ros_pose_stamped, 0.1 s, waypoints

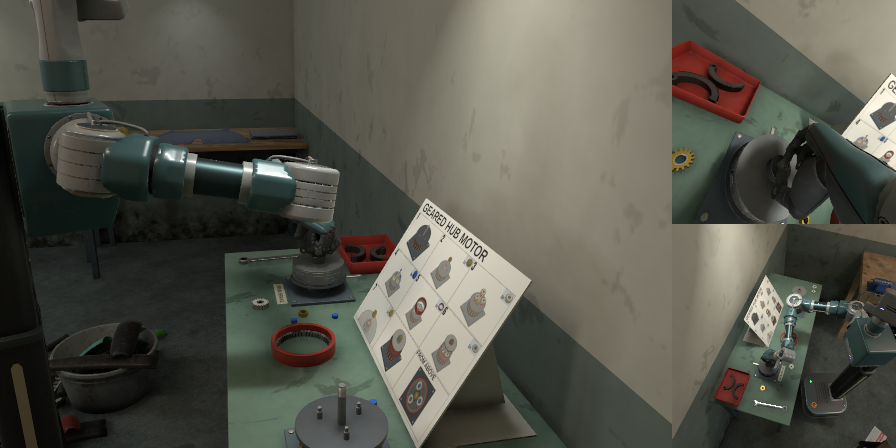R 539 -13 90, 0 1 -100, 84 -54 0, 5, tips 18 33 106, 18 60 107, 6 45 63, -10 43 56, -22 42 51. Base. Camera -41 -1104 585, 47 82 -32, 87 -50 1
pose: {position: {x: 0.5389, y: -0.0135, z: 0.0896}, orientation: {x: -0.877, y: -0.480, z: -0.004, w: 0.003}}
gripper: {position: 0.0046}
thumb: {thumb_x: 0.0184, thumb_y: 0.0329, thumb_z: 0.1059}
index: {index_x: 0.0183, index_y: 0.0597, index_z: 0.1067}
middle: {middle_x: 0.0065, middle_y: 0.0453, middle_z: 0.0628}
ring: {ring_x: -0.0101, ring_y: 0.0433, ring_z: 0.0559}
little: {little_x: -0.0218, little_y: 0.0415, little_z: 0.0509}
base: {forward: 0.0000, left: 0.0000, turn_left: 0.000}

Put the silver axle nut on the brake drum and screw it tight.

pose: {position: {x: 0.5379, y: -0.0123, z: 0.0885}, orientation: {x: -0.999, y: -0.044, z: 0.001, w: -0.001}}
gripper: {position: 0.0000}
thumb: {thumb_x: 0.0185, thumb_y: 0.0395, thumb_z: 0.1032}
index: {index_x: 0.0190, index_y: 0.0535, index_z: 0.1037}
middle: {middle_x: 0.0065, middle_y: 0.0445, middle_z: 0.0624}
ring: {ring_x: -0.0103, ring_y: 0.0436, ring_z: 0.0557}
little: {little_x: -0.0211, little_y: 0.0406, little_z: 0.0516}
base: {forward: 0.0001, left: 0.0001, turn_left: -0.001}
